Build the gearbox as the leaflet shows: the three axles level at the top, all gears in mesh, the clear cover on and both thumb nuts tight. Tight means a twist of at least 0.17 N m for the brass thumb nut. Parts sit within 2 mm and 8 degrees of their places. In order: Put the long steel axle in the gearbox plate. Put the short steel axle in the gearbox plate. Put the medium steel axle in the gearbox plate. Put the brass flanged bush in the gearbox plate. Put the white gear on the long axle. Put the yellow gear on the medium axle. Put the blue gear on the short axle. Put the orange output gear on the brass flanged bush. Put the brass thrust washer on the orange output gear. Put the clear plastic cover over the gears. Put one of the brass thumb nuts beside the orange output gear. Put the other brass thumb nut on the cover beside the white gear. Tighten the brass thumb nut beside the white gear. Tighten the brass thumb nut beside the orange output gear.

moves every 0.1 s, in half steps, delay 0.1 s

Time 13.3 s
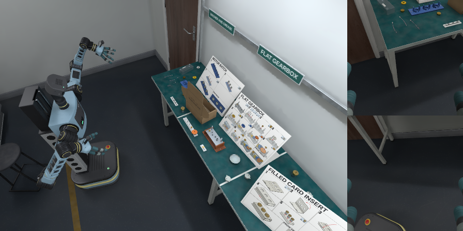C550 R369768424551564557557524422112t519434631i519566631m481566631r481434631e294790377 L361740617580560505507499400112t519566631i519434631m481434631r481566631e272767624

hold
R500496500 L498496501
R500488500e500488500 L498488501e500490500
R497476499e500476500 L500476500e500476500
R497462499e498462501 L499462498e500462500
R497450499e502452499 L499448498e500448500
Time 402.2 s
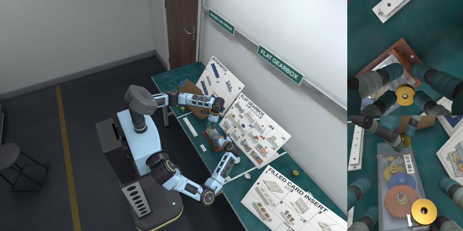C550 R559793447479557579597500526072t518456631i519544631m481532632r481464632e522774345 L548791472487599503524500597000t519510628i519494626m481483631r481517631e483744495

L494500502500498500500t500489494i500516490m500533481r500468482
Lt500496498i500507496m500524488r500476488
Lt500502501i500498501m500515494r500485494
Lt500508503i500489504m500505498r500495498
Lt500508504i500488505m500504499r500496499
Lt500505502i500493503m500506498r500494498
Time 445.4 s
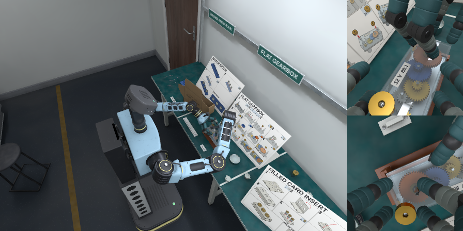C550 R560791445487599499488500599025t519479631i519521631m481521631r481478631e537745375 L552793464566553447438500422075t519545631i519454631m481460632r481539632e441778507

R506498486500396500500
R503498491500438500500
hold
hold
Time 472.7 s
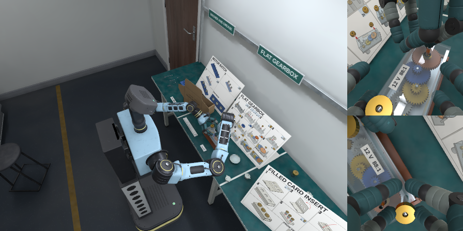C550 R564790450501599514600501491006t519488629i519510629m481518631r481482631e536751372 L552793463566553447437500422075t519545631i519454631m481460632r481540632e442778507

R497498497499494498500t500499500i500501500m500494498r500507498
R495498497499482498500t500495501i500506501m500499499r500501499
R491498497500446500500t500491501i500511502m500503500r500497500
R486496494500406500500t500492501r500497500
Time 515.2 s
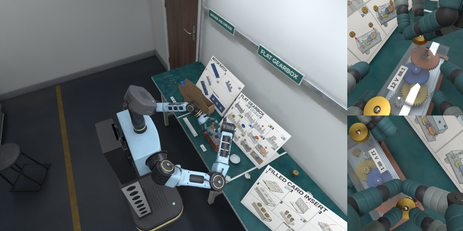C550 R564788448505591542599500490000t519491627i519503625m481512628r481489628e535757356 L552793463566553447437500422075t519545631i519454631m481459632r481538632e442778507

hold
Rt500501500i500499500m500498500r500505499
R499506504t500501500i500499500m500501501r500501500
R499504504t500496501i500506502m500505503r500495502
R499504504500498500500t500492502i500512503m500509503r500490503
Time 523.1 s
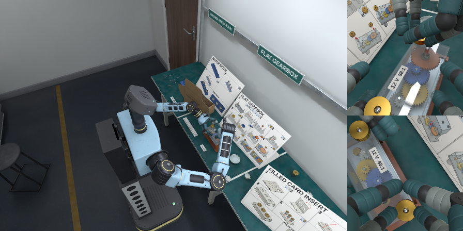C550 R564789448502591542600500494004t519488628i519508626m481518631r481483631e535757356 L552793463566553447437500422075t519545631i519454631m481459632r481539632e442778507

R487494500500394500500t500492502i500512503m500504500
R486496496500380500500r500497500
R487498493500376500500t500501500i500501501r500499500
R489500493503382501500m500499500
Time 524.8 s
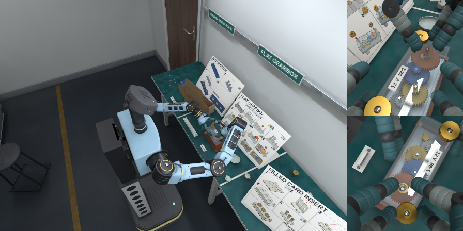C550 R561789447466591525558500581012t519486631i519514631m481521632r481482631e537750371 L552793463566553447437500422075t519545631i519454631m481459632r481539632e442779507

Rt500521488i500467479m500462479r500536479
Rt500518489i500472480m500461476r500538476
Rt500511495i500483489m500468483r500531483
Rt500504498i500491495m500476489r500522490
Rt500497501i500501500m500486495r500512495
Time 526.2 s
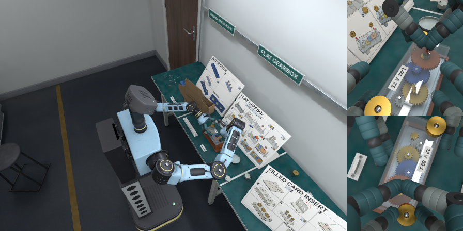C550 R561790448472591530573500568000t519492627i519502625m481518631r481485630e537751366 L552793463566553447437500422075t519545631i519454631m481459632r481539632e442778507

R502498499502554499500t500491503i500511504m500495498r500503499
hold
Rt500501500i500500501m500487495r500511496
Rt500514494i500482491m500472487r500525488
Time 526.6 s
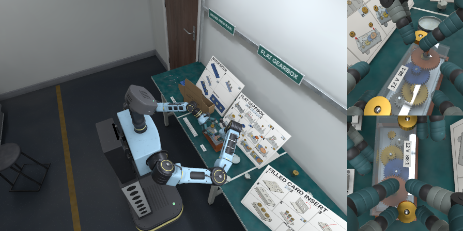C550 R562789448482591538590500544009t519485629i519510628m481519631r481484630e537754361 L552793463566553447437500422075t519545631i519454631m481459632r481539632e442778507

Rt500523488i500469479m500460476r500537477
Ri500474482m500461476r500536477
Rt500512494i500482488m500465480r500532481
Rt500506497i500491494m500473487r500524488
Rt500499501i500499500m500482493r500515494
Rt500493503i500509504m500492498r500505499
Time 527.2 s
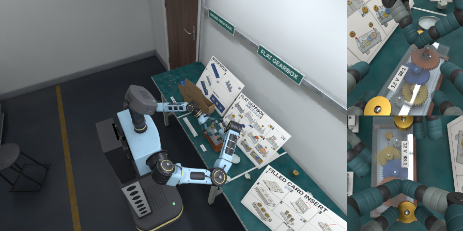C550 R562789448483591538591500542000t519492627i519503625m481518631r481486630e537754360 L552793463566553447437500422075t519545631i519454631m481459632r481539632e442778507

R498498501500508500500t500491503i500512504m500495498r500502499
R500500500500526500500t500495501i500507502m500492497r500506498
R503500501500544500500t500509496i500488493m500476489r500521490
R502500499500556500500t500521489i500472482m500464479r500534480
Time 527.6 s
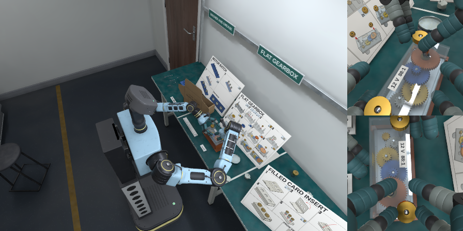C550 R563789449486591539594500535011t519484629i519511628m481519631r481484630e537754360 L552793463566553447437500422075t519545631i519454631m481459632r481539632e442778507

R504498499502562499500t500521489i500471481m500461476r500536477
R504498499502566499500t500513493i500481487m500463478r500535479
R504498499502558499500t500507497i500489494m500470485r500527486
R501498504502540499500t500501500i500498499m500481492r500518492
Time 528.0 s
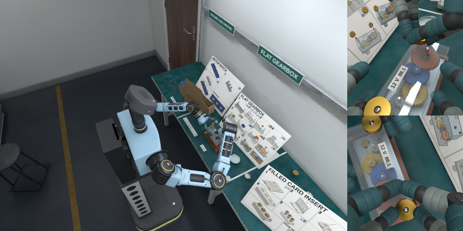C550 R564790448499591542600500503000t519492626i519502624m481516630r481485630e536756356 L552793463566553447437500422075t519545631i519454631m481459632r481539632e442778507

Rt500494502i500507503m500491497r500509497
Rt500491503i500513505m500497499r500502499
Rt500492503m500497499r500503500
Rt500503499i500497499m500485494r500515495
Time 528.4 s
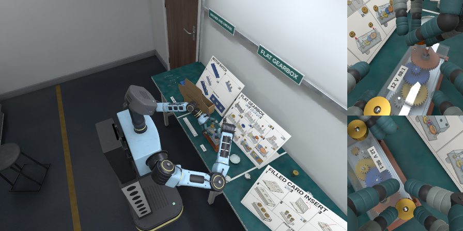C550 R564789448504591542600500490008t519485629i519509627m481517631r481484630e535757355 L552793463566553447437500422075t519545631i519454631m481459632r481539632e442778507

Rt500517493i500478488m500471486r500529486
Rt500524488i500468479m500463477r500538477
Rt500517491i500475484r500537477
Rt500510495i500485491m500470483r500530483
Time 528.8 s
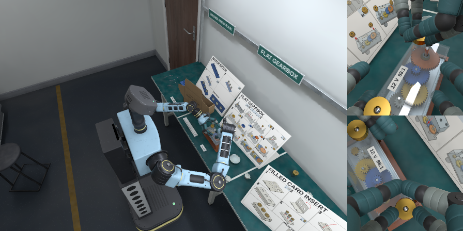C550 R564789448504591542600500490000t519492627i519502624m481516630r481485630e535757356 L552793463566553447437500422075t519545631i519454631m481459632r481538632e442778507

Rt500505498i500492496m500476488r500524488
R497498505502496499500t500501499i500497498m500480491r500520491
R497496505502488499500t500492502i500510503m500492497r500507497e503492503
R495496506500460500500t500485504i500521506m500502500r500496501
R491494505500426500500t500485504i500522506m500505501r500494501
R488496502500398500500t500491503i500515504r500495501
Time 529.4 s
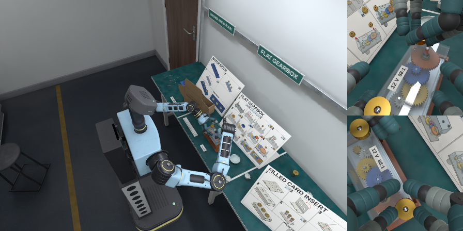C550 R564789448502591542600500496009t519485629i519509627m481517631r481483630e536756356 L552793463566553447437500422075t519545631i519454631m481459632r481539632e442778507

R485496498500382500500t500498501i500506502m500504501r500496501
R486498494503376501500m500501500r500498500
R487498493503378501500i500499500r500499500
R489498493503406501500t500501500r500501500
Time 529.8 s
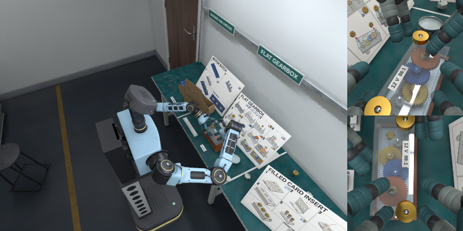C550 R562789448479591535586500551031t519476632i519524631m481522632r481478631e537753363 L552793463566553447437500422075t519545631i519454631m481459632r481539632e442778507

R492498496500442500500t500501500
Rt500501500i500499500
Rt500501500
Ri500499500
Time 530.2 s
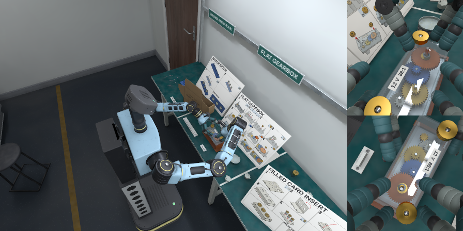C550 R561789447466591524558500581029t519477632i519522631m481522631r481479631e537749371 L552793463566553447437500422075t519545631i519454631m481459632r481539632e442778507

Rt500501500i500499500
Rt500505500i500497500m500496500r500504500
Rt500506500i500490500m500494500r500506500
R497500499t500506500
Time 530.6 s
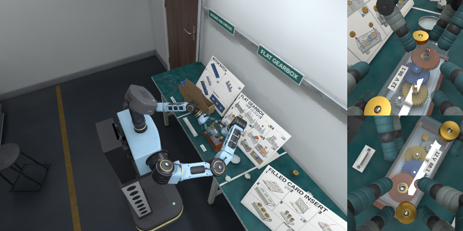C550 R561789447466591524558500582024t519480632i519521631m481521631r481481631e537749371 L552793463566553447437500422075t519545631i519454631m481459632r481539632e442778507

Rt500506500i500495500m500500499r500503500
R497502497t500502499m500496498r500504498
R497502497500502500500t500508496i500489495m500484494r500515494
R497500499t500515492i500477488m500472488r500527487
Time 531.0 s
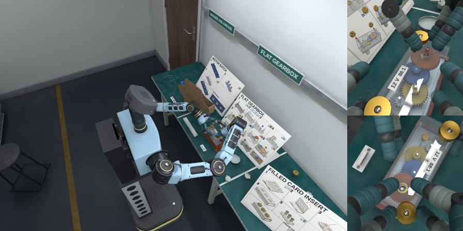C550 R561789447466591524558500582011t519486631i519514631m481520631r481483631e537749371 L552793463566553447437500422075t519545631i519454631m481459632r481539632e442778507

Rt500521488i500469479m500462478r500536478
Rt500516491i500476484m500462478r500536478
Rt500509495i500486491m500470485r500528485
Rt500502499i500495497m500479492r500519492
Rt500495502i500505502m500489497r500510497
Rt500492503i500510503m500494498r500505499
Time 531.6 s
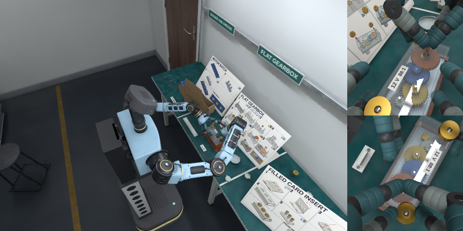C550 R561789447466591524558500581000t519493627i519504626m481518631r481484631e537749371 L552793463566553447437500422075t519545631i519454631m481459632r481539632e442778507

Ri500509503
Rt500505498i500494497m500481493r500518493
R497500499502512499500t500517491i500477486m500467482r500532482
R498500501502530499500t500522487i500469479m500459475r500539475
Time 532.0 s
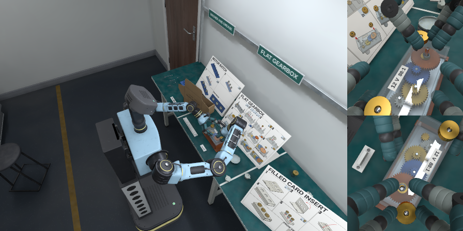C550 R561789447466591524558500581008t519487630i519511629m481519631r481483631e537749371 L552793463566553447437500422075t519545631i519454631m481459632r481539632e442778507

R500500500502548499500t500516490i500477483m500460475
R503500501500560500500t500509495i500486491m500467482r500530483
R504500501500564500500t500502499i500494497m500476489r500522490e499516458
R506500498500566500500t500496502i500503502m500486495r500512496
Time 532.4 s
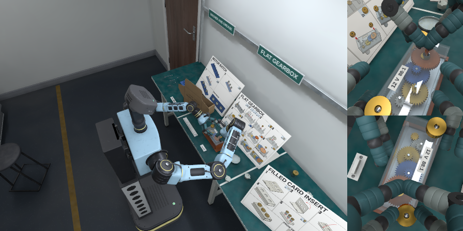C550 R561789448471591531573500569000t519494626i519504625m481518631r481485630e537751367 L552793463566553447437500422075t519545631i519454631m481459632r481539632e442778507

R505500496502554499500t500491503i500511504m500494498r500504499
R503500497502536499500t500492503i500511504
Rt500501500i500501500m500485495r500512496
R499500498t500514494i500481490m500471486r500526487
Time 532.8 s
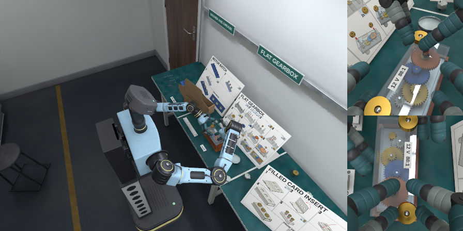C550 R562789448482591538590500544009t519486629i519511628m481519631r481485631e537753361 L552793463566553447437500422075t519545631i519454631m481459632r481539632e442778507

Rt500523487i500468479m500459475r500538476
Rt500518490i500474482m500460475
Rt500512494i500482489m500464479r500534480
Rt500506497i500491495m500472486r500526487
Rt500499500i500499500m500481492r500517493
Rt500493503i500509504m500491497r500507498
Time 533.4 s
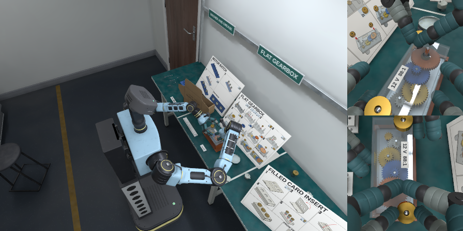C550 R562789449483591538591499541000t519492627i519504625m481518631r481485630e537753360 L552793463566553447437500422075t519545631i519454631m481459632r481539632e442778507

R497500499500504500500t500491503i500512504m500494498r500504499
R500500500500522500500t500493503m500494498
R502500499500540500500t500507497i500491495m500478491r500520491
R502500499500554500500t500520490i500473484m500465480r500533481
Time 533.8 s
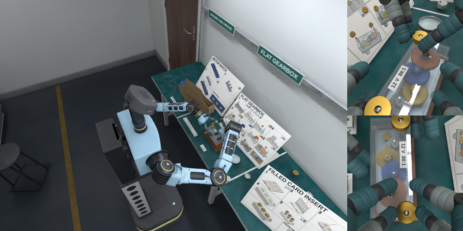C550 R563789449485591539593500536013t519484630i519513629m481519632r481484631e537754360 L552793463566553447437500422075t519545631i519454631m481459632r481539632e442778507

R504500499502562499500t500523487i500469479m500460474r500538475
R504500499502566499500t500515491i500478485r500537476
R504498499502562499500t500508496i500487493m500467483r500529484
R502498499502544499500t500502499i500496498m500476489r500521490
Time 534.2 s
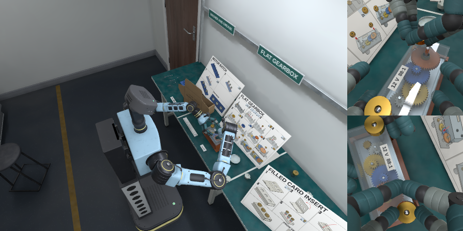C550 R564790449498591542600500506000t519493626i519503624m481518631r481486630e536756357 L552793463566553447437500422075t519545631i519454631m481459632r481539632e442778507

R501498497500526500500t500496502i500505502m500485494r500512496
Rt500491504i500513505m500493498r500504499
Ri500512505
Rt500501500i500500501m500486495r500513496
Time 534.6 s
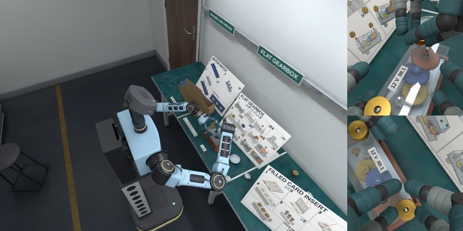C550 R564789448504591542600500490007t519487629i519510627m481518631r481484631e536756355 L552793463566553447437500422075t519545631i519454631m481459632r481539632e442778507

R497500503502500499500t500514493i500481490m500471486r500527487
Rt500523487i500468479m500460475r500538476
Rt500518490i500473482
Rt500511494i500483489m500466480r500533480
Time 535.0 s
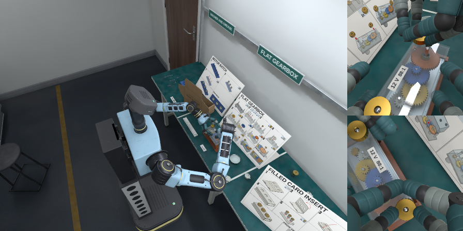C550 R564789448504591542599500490000t519493626i519503624m481516631r481485630e536756355 L552793463566553447437500422075t519545631i519454631m481459632r481539632e442778507

Rt500505498i500492496m500474487r500525488
Rt500498501i500501500m500484493r500516493
Rt500494503i500507503m500490497r500509497
R497498505500494500500t500492503i500509503m500492497r500507498
R497498505500486500500t500489503i500514505m500498499r500501500
R493496504500458500500t500489502i500515504m500503499r500496500
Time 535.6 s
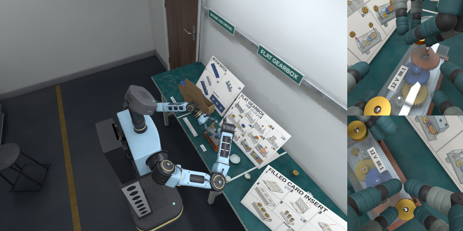C550 R564789448504591542600500490004t519488629i519508627m481517631r481484631e536756355 L552793463566553447437500422075t519545631i519454631m481459632r481539632e442778507

R490496503502426499500t500492502i500512503m500503500r500495500
R488496502502398499500t500496501m500503500r500495500
R487496498500382500500i500502501
R486496494500376500500m500501500r500499500
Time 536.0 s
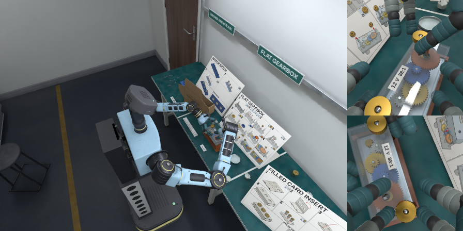C550 R563789449488591540596500529030t519477631i519523631m481521631r481479631e537754360 L552793463566553447437500422075t519545631i519454631m481459632r481539632e442778507

R487498493500378500500t500501500
R489498493503406501500i500499500
R492498494503442501500
R494498495t500501500
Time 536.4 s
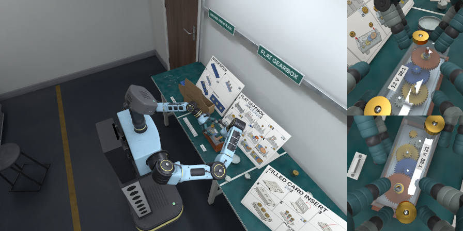C550 R561789448469591528567500575029t519478631i519522631m481522631r481478631e537750368 L552793463566553447437500422075t519545631i519454631m481459632r481539632e442778507

Rt500501500i500499500
hold
hold
R497500499t500504500i500497500m500497500r500503500
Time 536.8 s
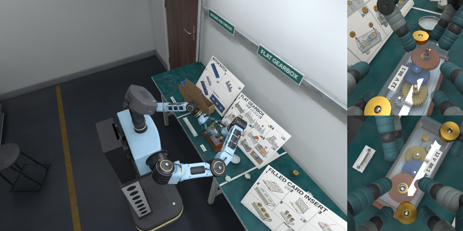C550 R561789447465591525557500582027t519479631i519522631m481522631r481478631e537749371 L552793463566553447437500422075t519545631i519454631m481459632r481539632e442778507

Rt500505500i500495500m500495500r500510500
R497500499499502498500t500505500
R497500499t500505500i500495500m500501500r500504500
Rt500505500i500495500m500501500r500499500
Ri500495500
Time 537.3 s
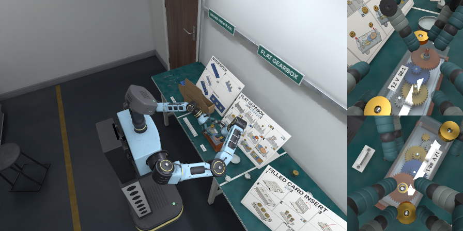C550 R561789447466591525558500582016t519484631i519517631m481520632r481484632e537749371 L552793463566553447437500422075t519545631i519454631m481459632r481539632e442778507

Rt500505498i500492497m500488497r500511496
Rt500512493i500481490m500475490r500525489
Rt500519489i500472482m500466482r500535481
Rt500514492i500478487m500468483r500532482
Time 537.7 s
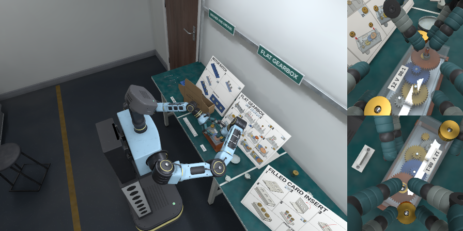C550 R561789447466591524558500581000t519492629i519507628m481518631r481484631e537749371 L552793463566553447437500422075t519545631i519454631m481459632r481539632e442778507

R497500499500504500500t500506497i500489494m500476489r500524488
R498500501500520500500t500499500i500499499m500485494r500515494e502500487
R499500503500538500500t500493503i500509503m500495499r500505499
R501500502502554499500t500493503
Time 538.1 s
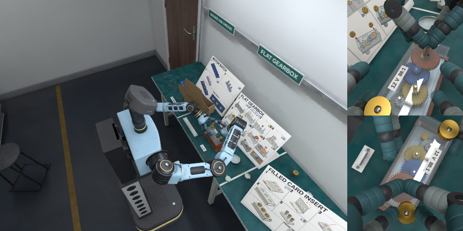C550 R561789447467591525560500580000t519493628i519505627m481518631r481485631e537749370 L552793463566553447437500422075t519545631i519454631m481459632r481539632e442778507

R501500504503562501500t500495502m500494498
R503500503503564501500t500507497i500490496m500479492r500519492
R501500504503562501500t500518490i500474485m500466481r500532481
R499500504502546499500t500522487i500469479m500460475r500539475
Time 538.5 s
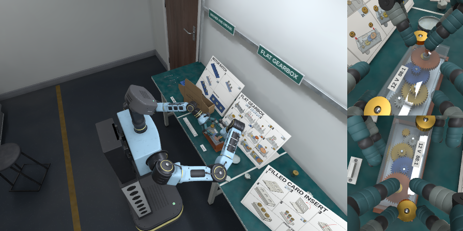C550 R562789448476591533581500559006t519488630i519511629m481519632r481485631e537751364 L552793463566553447437500422075t519545631i519454631m481459632r481539632e442778507

Rt500514492i500479486m500464479r500535479
Rt500507496i500488492m500473486r500527486
Rt500500499i500497498m500482492r500518492
Rt500494502i500507502m500492497r500508497
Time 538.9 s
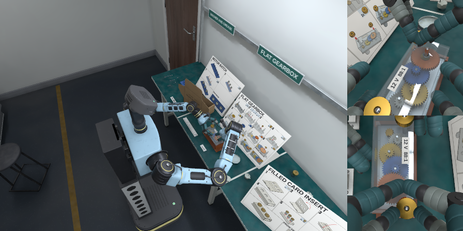C550 R563790447483591537591500542000t519494627i519504626m481517631r481486630e537753360 L552793463566553447437500422075t519545631i519454631m481459632r481539632e442778507

Rt500492503i500511504m500496499r500504499
hold
Rt500507498i500491496m500480492r500520492
Rt500519490i500474484m500466481r500534481
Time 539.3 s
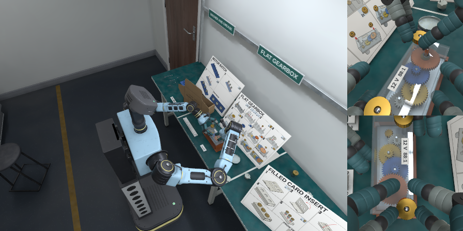C550 R563789448483591538591500542010t519486629i519512629m481519631r481485630e537753360 L552793463566553447437500422075t519545631i519454631m481459632r481539632e442778507

Rt500522487i500469479m500461476r500538475
Rt500514492i500479486m500463478r500536477
Rt500507496i500488493m500471485r500528485
Rt500501499i500497498m500480491r500520491
Rt500495502i500506502m500490496r500510496
